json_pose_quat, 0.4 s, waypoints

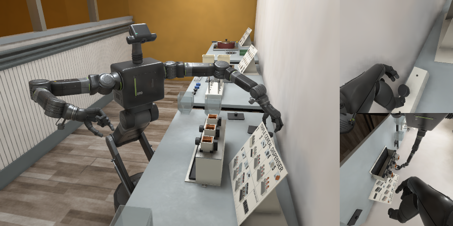R 438 -399 342, 82 28 -51, -32 95 1, 29, tips 15 17 124, 15 78 126, 6 44 74, -10 40 65, -22 39 59. L 627 485 140, 0 0 -100, -99 -17 0, 50, tips 15 -14 124, 24 -79 125, 6 -79 125, -10 -40 66, -22 -39 60. Base. Camera 1384 -723 831, -76 52 -40, 58 81 -4
{"right": {"position": [0.438, -0.399, 0.342], "rotation": [0.489, -0.136, 0.857, 0.086], "gripper": 0.029, "thumb": [0.015, 0.017, 0.124], "index": [0.015, 0.078, 0.126], "middle": [0.006, 0.044, 0.074], "ring": [-0.010, 0.040, 0.065], "little": [-0.022, 0.039, 0.059]}, "left": {"position": [0.627, 0.485, 0.140], "rotation": [0.000, -0.764, 0.646, 0.000], "gripper": 0.050, "thumb": [0.015, -0.014, 0.124], "index": [0.024, -0.079, 0.125], "middle": [0.006, -0.079, 0.125], "ring": [-0.010, -0.040, 0.066], "little": [-0.022, -0.039, 0.060]}, "base": [0.000, 0.000, 0.000]}

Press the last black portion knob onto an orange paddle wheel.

{"right": {"position": [0.439, -0.399, 0.342], "rotation": [0.489, -0.139, 0.857, 0.085], "thumb": [0.015, 0.016, 0.124], "middle": [0.006, 0.043, 0.074], "ring": [-0.010, 0.040, 0.066], "little": [-0.021, 0.039, 0.059]}, "left": {"position": [0.626, 0.483, 0.140], "rotation": [0.000, -0.763, 0.647, 0.003], "little": [-0.021, -0.039, 0.060]}}
